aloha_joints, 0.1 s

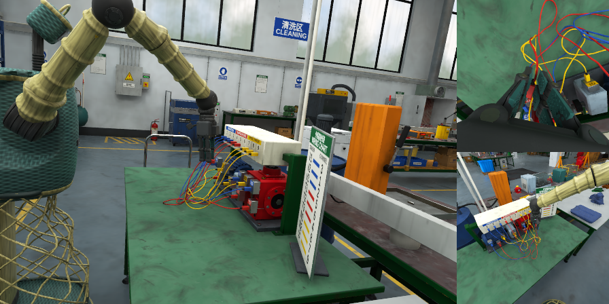R joints 148 29 22 109 -52 -55 80, 715 -263 259, 7 -7 -100, 65 76 0, 13. Torso joints 578. Base. Camera 390 -1522 533, 31 93 -18, 95 -29 10
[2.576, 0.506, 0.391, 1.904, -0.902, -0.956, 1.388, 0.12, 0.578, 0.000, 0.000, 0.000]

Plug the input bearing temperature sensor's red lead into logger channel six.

[2.520, 0.513, 0.518, 1.800, -0.898, -1.038, 1.087, 0.00, 0.578, 0.000, 0.000, 0.000]
